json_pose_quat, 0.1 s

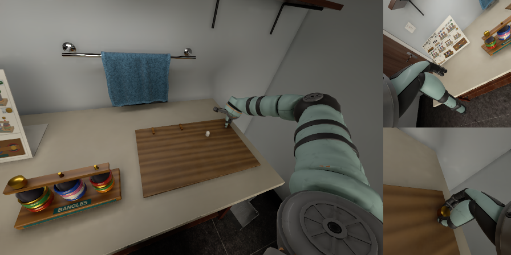R 531 -633 24, 1 0 -100, 43 -90 0, 20, tips 13 24 104, 18 57 105, 4 55 105. L 337 400 306, 0 0 -100, -100 0 0, 81, tips 13 10 103, 18 -89 104, 3 -90 105. Base. Head -37 31. Camera 187 -54 523, 55 -51 -66, -58 -80 14
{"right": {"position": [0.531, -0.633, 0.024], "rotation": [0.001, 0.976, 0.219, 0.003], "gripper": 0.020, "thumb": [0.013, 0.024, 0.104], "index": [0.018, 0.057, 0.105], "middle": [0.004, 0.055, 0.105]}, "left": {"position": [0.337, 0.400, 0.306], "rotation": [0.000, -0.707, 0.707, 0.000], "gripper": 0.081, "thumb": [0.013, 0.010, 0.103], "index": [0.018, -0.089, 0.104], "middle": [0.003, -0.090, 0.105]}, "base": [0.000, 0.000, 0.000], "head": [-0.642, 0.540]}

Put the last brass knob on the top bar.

{"right": {"position": [0.531, -0.633, 0.035], "rotation": [0.000, 0.975, 0.221, 0.003], "gripper": 0.005, "thumb": [0.014, 0.037, 0.100], "index": [0.017, 0.046, 0.102], "middle": [0.004, 0.051, 0.104]}, "left": {"position": [0.337, 0.399, 0.306], "rotation": [0.000, -0.707, 0.707, -0.001]}, "base": [0.000, 0.000, -0.001], "head": [-0.640, 0.541]}
